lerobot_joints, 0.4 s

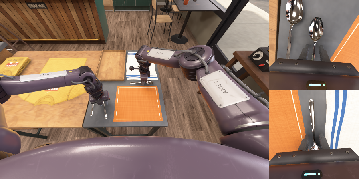R joints 86 -1 -125 45 -61 21 52, 601 -63 17, 0 0 -100, 100 1 0, 32. L joints 79 50 -106 107 -69 -14 161, 411 215 18, 0 0 -100, 27 -96 0, 32. Torso joints 750. Base. Head 0 57. Camera 127 2 648, 54 0 -84, 0 -100 0
{"right_j1.pos": 86.3, "right_j2.pos": -0.9, "right_j3.pos": -125.2, "right_j4.pos": 44.8, "right_j5.pos": -60.7, "right_j6.pos": 21.2, "right_j7.pos": 52.2, "right_grip.pos": 29, "left_j1.pos": 79.1, "left_j2.pos": 50.5, "left_j3.pos": -105.5, "left_j4.pos": 107.1, "left_j5.pos": -68.7, "left_j6.pos": -13.9, "left_j7.pos": 160.7, "left_grip.pos": 29, "t1.pos": 750.4, "forward.pos": 0.0, "left.pos": 0.0, "turn_left.pos": 0.0, "pan.pos": 0.0, "tilt.pos": 57.2}

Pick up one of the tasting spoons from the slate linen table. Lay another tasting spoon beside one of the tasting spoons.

{"right_j1.pos": 85.6, "right_j2.pos": -1.6, "right_j3.pos": -125.7, "right_j4.pos": 43.4, "right_j5.pos": -60.5, "right_j6.pos": 21.6, "right_j7.pos": 51.8, "right_grip.pos": 0, "left_j1.pos": 78.4, "left_j2.pos": 50.2, "left_j3.pos": -105.6, "left_j4.pos": 106.4, "left_j5.pos": -68.2, "left_j6.pos": -14.2, "left_j7.pos": 160.7, "left_grip.pos": 0, "t1.pos": 750.4, "forward.pos": -0.2, "left.pos": 0.2, "turn_left.pos": 0.0, "pan.pos": 0.0, "tilt.pos": 57.2}
